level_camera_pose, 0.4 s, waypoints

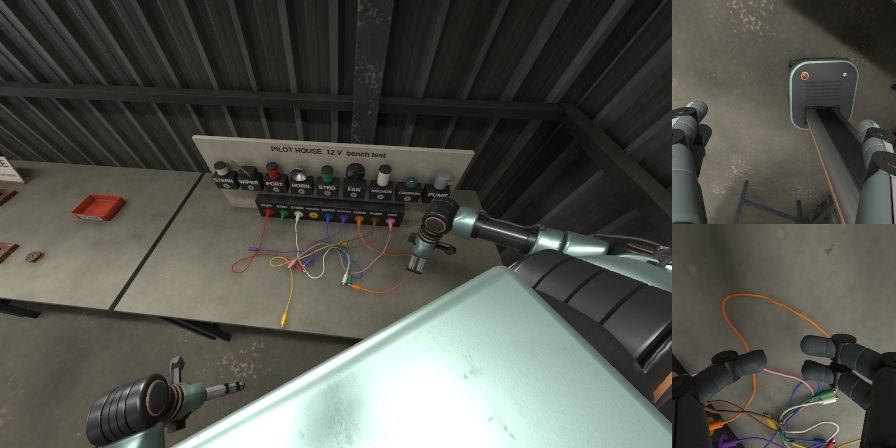R 249 661 339, -1 100 0, -37 0 -93, 26, tips 0 -22 130, 12 21 131, -12 21 130. L -308 665 -21, 1 100 0, 93 -1 36, 126, tips 0 75 145, 12 -74 147, -12 -74 147. Base. Head -26 53. Camera 798, -1 80 59, 100 1 0
R562665335499600500463500407026t500500500i500500500m500500500 L423666245501600500593499536126t500500500i500500500m500500500 B500500500 E500500

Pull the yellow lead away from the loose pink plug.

R561665335500600500463500407026 L422667245501600500593499536126 B517592613
